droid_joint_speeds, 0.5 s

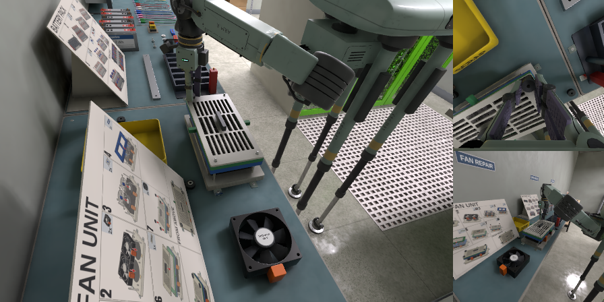R joints -60 115 69 110 59 100 -26, 629 -16 115, -1 1 -100, -52 -85 0, 23. Torso joints 566. Base. Camera 768 625 513, -29 -65 -70, -94 31 9

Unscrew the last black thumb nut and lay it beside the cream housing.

[-0.01, 0.01, 0.00, 0.00, -0.01, -0.01, -2.23, 0.84, -0.001, 0.000, 0.000, 0.000]
